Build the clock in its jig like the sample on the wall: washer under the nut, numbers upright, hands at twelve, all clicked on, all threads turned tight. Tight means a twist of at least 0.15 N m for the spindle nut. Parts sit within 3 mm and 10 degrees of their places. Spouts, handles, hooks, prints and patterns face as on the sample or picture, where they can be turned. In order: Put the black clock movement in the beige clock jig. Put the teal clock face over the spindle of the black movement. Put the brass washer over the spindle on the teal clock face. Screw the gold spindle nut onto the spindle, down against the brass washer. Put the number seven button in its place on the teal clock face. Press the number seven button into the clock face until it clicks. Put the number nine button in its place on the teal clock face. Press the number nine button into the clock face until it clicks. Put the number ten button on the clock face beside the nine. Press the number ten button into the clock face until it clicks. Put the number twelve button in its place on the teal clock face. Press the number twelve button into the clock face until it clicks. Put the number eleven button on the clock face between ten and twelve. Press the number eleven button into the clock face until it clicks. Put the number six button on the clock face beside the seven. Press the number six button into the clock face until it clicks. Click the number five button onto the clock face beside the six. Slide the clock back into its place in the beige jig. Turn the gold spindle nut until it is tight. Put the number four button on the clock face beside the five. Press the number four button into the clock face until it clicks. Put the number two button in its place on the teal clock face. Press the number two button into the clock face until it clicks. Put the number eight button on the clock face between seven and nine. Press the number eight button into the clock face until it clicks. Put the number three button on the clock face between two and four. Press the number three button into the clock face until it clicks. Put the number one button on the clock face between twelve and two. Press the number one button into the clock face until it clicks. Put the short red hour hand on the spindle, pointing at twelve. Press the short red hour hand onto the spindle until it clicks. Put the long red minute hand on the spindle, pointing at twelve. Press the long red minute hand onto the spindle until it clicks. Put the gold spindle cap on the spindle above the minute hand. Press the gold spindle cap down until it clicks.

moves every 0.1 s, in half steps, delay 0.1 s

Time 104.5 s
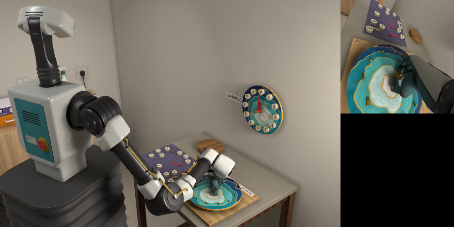C524 R542720540499600499510501600007t518531605i519562606m507544571r490540563l479539556e488665457

R503496497501598498500m500500497
R503496497501588498500t501513494m500500497r500500497l500500498
R503498497499578498500m500500497l500500498
R503498497497568497500
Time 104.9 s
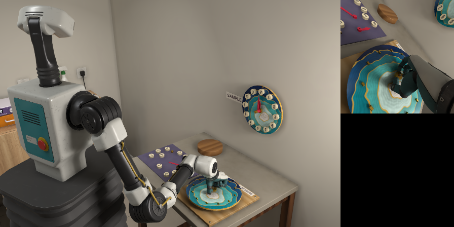C524 R542720540499600501565500576007t518531606i520562607m507544568r491540560l479539553e475672460

R502498494497566497500m500500497r500501498l500501498
R502498494498564499500
R502498494498564499500
R502498494498564499500m500500497r499501499l500501499
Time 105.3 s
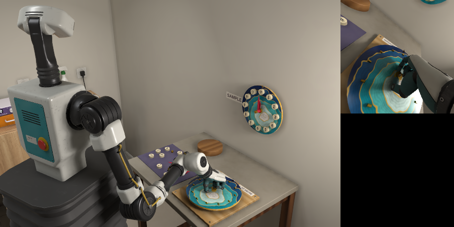C524 R542720540499600501591500541007t519531606i520562607m507544565r491541558l479540551e467675468

R500498494496566499500
R500498494496566499500
R500498494496564499500m500501499r500501499l500501500
R499498491498556499500
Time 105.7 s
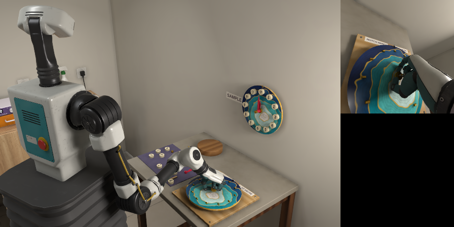C524 R542720540500600501600500499007t519531606i520562607m506544563r490541557l478541551e463676479

R499498491498546499500
R499498491498530501500
hold
hold
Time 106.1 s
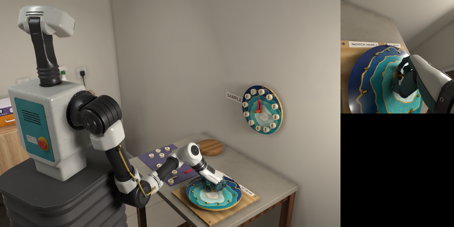C524 R542720540500600501597500477007t518531606i520562607m506545563r490542556l478542551e463676485

hold
hold
R498498493498520499500
R498498493498540501500
